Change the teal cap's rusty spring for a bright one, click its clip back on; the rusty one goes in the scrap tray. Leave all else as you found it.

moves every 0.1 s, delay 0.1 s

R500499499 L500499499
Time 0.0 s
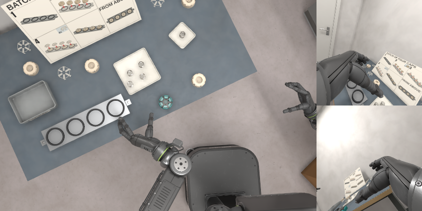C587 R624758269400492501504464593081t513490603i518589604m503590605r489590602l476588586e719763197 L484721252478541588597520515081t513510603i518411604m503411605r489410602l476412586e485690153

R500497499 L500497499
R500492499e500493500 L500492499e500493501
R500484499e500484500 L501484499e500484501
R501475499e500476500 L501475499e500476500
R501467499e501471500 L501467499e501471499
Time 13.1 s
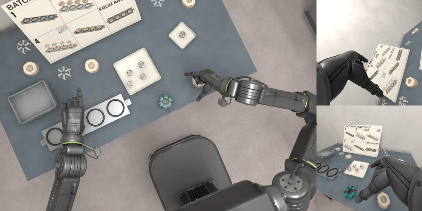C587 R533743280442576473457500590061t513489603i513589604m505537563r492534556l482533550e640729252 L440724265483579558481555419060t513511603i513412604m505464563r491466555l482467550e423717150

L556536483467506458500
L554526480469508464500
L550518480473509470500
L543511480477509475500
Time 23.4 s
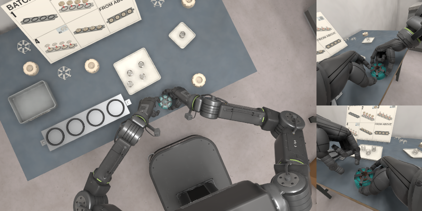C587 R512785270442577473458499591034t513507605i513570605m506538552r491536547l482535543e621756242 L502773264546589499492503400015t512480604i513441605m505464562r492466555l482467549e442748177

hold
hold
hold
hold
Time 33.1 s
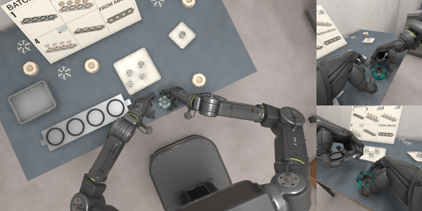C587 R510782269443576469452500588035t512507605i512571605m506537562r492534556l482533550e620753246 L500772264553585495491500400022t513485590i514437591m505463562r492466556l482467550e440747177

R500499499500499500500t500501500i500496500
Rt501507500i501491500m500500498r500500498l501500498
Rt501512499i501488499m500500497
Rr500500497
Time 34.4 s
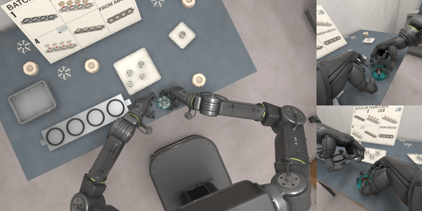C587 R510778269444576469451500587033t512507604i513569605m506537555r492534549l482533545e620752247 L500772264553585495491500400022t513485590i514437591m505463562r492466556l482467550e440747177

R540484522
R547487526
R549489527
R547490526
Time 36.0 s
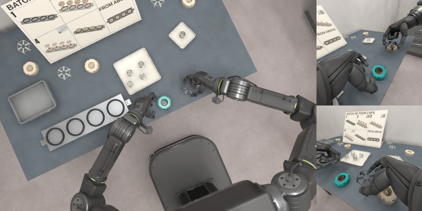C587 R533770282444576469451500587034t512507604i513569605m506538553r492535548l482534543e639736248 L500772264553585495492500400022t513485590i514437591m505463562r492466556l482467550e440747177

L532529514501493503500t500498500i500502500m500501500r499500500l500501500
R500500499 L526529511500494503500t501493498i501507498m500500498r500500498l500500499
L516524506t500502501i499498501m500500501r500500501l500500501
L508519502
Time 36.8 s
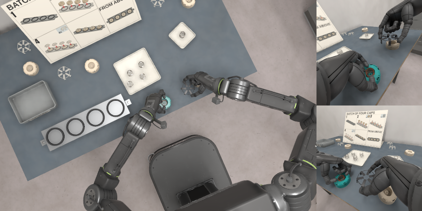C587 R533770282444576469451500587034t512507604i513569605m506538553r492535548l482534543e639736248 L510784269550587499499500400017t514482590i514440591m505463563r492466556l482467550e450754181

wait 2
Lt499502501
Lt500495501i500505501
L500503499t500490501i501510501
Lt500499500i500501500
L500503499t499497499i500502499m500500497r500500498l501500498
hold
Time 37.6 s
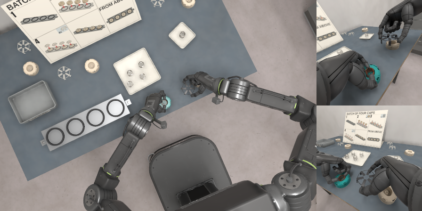C587 R533770282443576469451500587034t512507604i513569605m506538553r492535548l482534543e639736248 L510784269550587500499500400011t515478590i515445591m505463563r492466555l482467550e450754181

Lr500500497
Lt499497500i500503500m500500497l500500498
hold
Lt499497500m500500497r500500498l500500498
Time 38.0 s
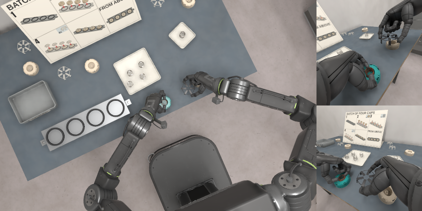C587 R533770282443576469451500587034t512507604i513569605m506538553r492535548l482534543e639736248 L510784269550587500499500400010t515477590i515445591m505463559r492466553l482467548e450754181

hold
Lt499496499i500504499m500500497r500500498l500499498
L500499499
L500493499
L499483499m500499499r500499499l500499499
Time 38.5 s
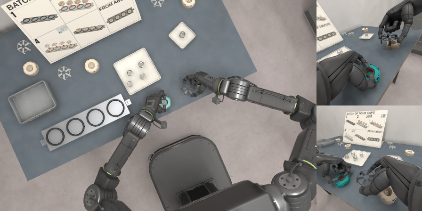C587 R533770282444576469451500587034t512507604i513569605m506538553r492535548l482534543e639736248 L510784269550587499499500400010t515477590i515445591m505463555r492466550l482466545e450754181

L498469499t500497499
Rt502512499r500501499l500501499 L487463499500497500500t500498500i500502500m500500501
L469466499500493500500m500500502l500501501e480483496
L450475500500488500500i500502499r500499501
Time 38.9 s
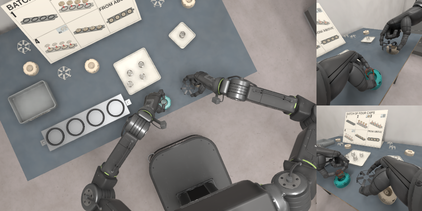C587 R533770282444576469451500587034t513507604i513569605m506538553r492535548l482534543e639736248 L509777269550587500499500400010t514477590i514445591m505463554r492466549l482465544e448753182

L436485500500485500500t501497499i501503499m500500502
L429492501500483500500
L427496501500483500500
L426497501501483500500
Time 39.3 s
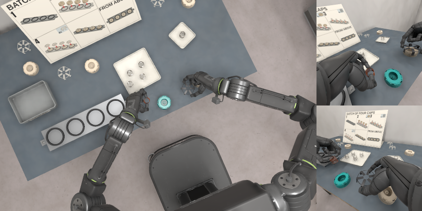C587 R533770282444576469451500587034t514507604i513569605m506538553r492535547l482535543e639736248 L489770270549587508516500401010t515477591i515445592m505463557r492465550l482466545e441747177

L426498501501483500500
L426498501500482500500
L426499501500482500500
L426498501500482500500
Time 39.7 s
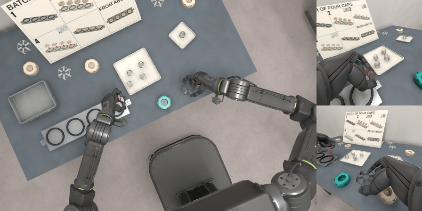C587 R533770282444576469451500587034t514507604i513569605m506538553r492535547l482535543e639736248 L466770271547586517534500406010t515477591i515445592m505463557r492465550l482466545e435743169

L426498501500482501500
Rt500512499r499501500 L426498501500482501500i500503499l501500501
L426498501500482501500t500496499l501500500
L427498501500482501500i500504498m500500499e494489501
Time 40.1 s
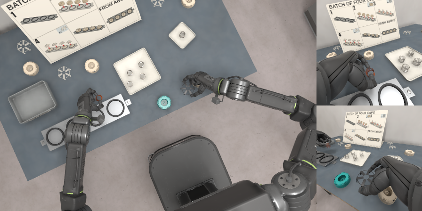C587 R533770282444576469451500587034t514507604i513569605m506538553r491536547l482535543e639736248 L442770273543587525551500414010t515477591i515445592m505463557r492465550l482466546e432739166

L427498501500482501500t500495498m500500498r499500499l500499499
L427498501500482501500r499500498
L427498501500482501500l500499499
L427498502500482501500m500500499
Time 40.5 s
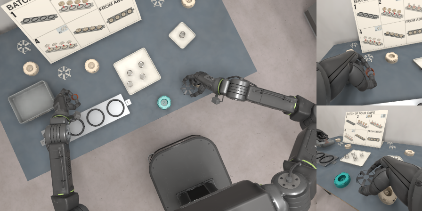C587 R533770282444576469451500587034t513507604i513569605m506538553r491536547l482535543e639736248 L419769274538587533566500425010t515477591i515445591m505463555r491465549l482465545e431736167

L427498502500482501500
Rt499512499 L427500502500482501500
L429503502501482501500
L440514501500485501500
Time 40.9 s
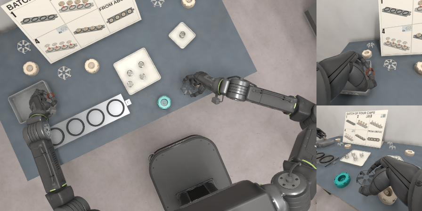C587 R532770282444576469451500587034t513507604i513569605m506538553r491536547l482535543e639736248 L396769276531587539579499439010t515477591i515445591m505463554r491465549l482465544e431734173

L459530501500489501500
L478539500
L492538500
L498528500
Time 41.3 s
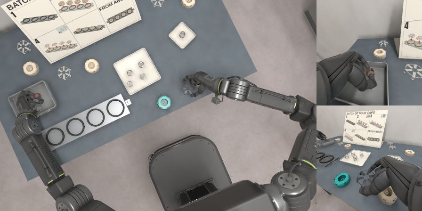C587 R532770282444576469451500587034t512507604i513569605m506538553r491536547l482535543e639736248 L382777276527586543585499448010t515477591i515445591m505463554r491465549l482465544e433733183

L501516500500499501500
hold
Lt501496499i501503499
Lt501497499m500500501r500500501l500501501
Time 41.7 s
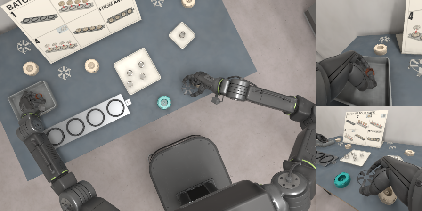C587 R533770282444576469451500587034t512507604i513569605m506538553r491536547l482535543e639736248 L382783276526587543586500449010t515477591i515445591m505463554r491465549l482465544e435735186

Li500503499m500500502
hold
Lr500500501l501500501
hold
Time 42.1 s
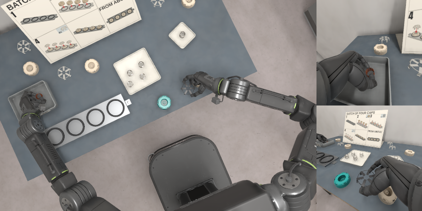C587 R533770282444576469451500587034t512507604i513569605m506538553r491536547l482535543e639736248 L382783276525587543586500449010t515477591i515445592m505463556r491465550l482466545e435735186

Rt502512499 L502498499
hold
hold
hold
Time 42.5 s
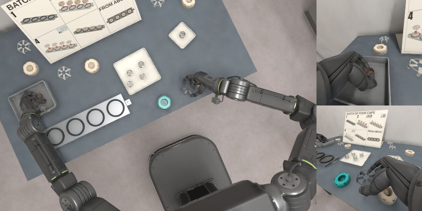C587 R532770282444576469451500587034t513507604i513569605m506538553r491536547l482535543e639736248 L382783276525587543586500449010t515477591i515445592m505463556r491465550l482466546e435735186

hold
Lt500498499i500501499
Lt499500500i500501500
Lt500501500i500499500
Lt500502500i500498500
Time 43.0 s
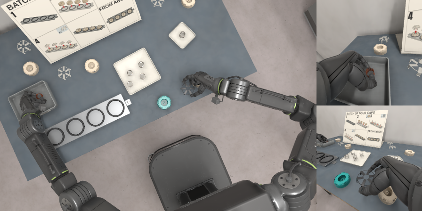C587 R532770282444576469451500587034t513507604i513569605m506538553r491536547l482535543e639736248 L382783276525587543586500449010t515477591i515445591m505463556r491465550l482466546e435735186

Rt500512499 Lt500503500i500497500
Lt500504500i500497500
Lt499506501i499493500m500500502r500500502l500500501
Lt499505500m500501504l500501502
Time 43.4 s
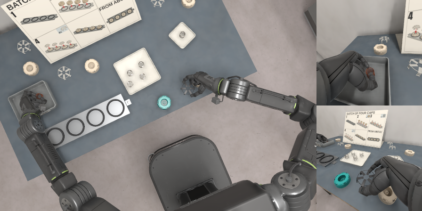C587 R532770282444576469451500587034t513507604i513569605m506538553r491536547l482535543e639736248 L382783276525587543586500449014t515480591i514442592m505463556r491465550l482466546e435735186

Li499496500m500500504l500501503
Lt499501499m500500504r500500502
hold
Ll500500501
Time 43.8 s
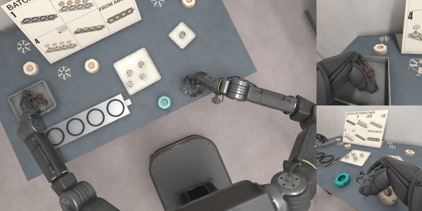C587 R532770282444576469451500587034t513507604i513569605m506538553r491536547l482535543e639736248 L382783276525587543586500449022t514484591i513437592m505463561r491465553l482467549e435735186

L501494499r500501501
L501486499
L505475499l501500501
L511464500500501500500r500501501
L526464502501502500500e490495479
